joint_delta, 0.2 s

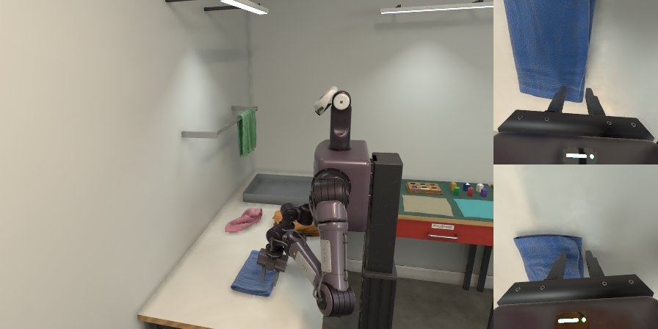R joints -7 34 -57 130 41 -94 -65, 281 -101 845, 17 -1 -99, -98 5 -17, 37. L joints -9 31 -52 129 40 -94 -76, 296 100 848, 17 -1 -99, -98 6 -17, 38. Torso joints 776. Base. Camera 40 1268 1713, 26 -92 -31, -97 -26 -4

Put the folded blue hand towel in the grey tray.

R492479506470501520493500 L472486518479505535476500 B500500500
